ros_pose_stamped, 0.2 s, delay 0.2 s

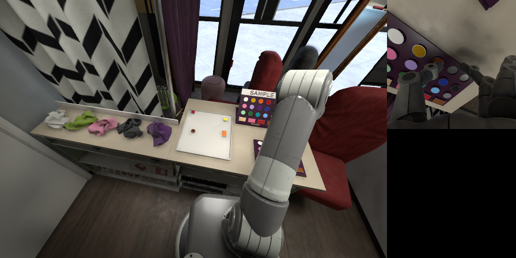R 547 -340 45, 2 -5 -100, 50 -86 5, 38, tips 0 -32 175, 30 120 161, 0 30 178, -30 120 161. Base. Camera 14 165 772, 62 6 -78, 10 -99 0
pose: {position: {x: 0.5469, y: -0.3403, z: 0.0449}, orientation: {x: 0.965, y: 0.259, z: 0.006, w: 0.025}}
gripper: {position: 0.0381}
thumb: {thumb_x: 0.0000, thumb_y: -0.0317, thumb_z: 0.1749}
index: {index_x: 0.0303, index_y: 0.1200, index_z: 0.1612}
middle: {middle_x: 0.0000, middle_y: 0.0297, middle_z: 0.1780}
ring: {ring_x: -0.0303, ring_y: 0.1201, ring_z: 0.1611}
base: {forward: 0.0000, left: 0.0000, turn_left: 0.000}

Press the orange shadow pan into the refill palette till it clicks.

pose: {position: {x: 0.5470, y: -0.3403, z: 0.0392}, orientation: {x: 0.965, y: 0.259, z: 0.006, w: 0.030}}
gripper: {position: 0.0391}
thumb: {thumb_x: 0.0000, thumb_y: -0.0327, thumb_z: 0.1768}
index: {index_x: 0.0303, index_y: 0.1247, index_z: 0.1566}
middle: {middle_x: 0.0000, middle_y: 0.0293, middle_z: 0.1779}
ring: {ring_x: -0.0303, ring_y: 0.1256, ring_z: 0.1567}
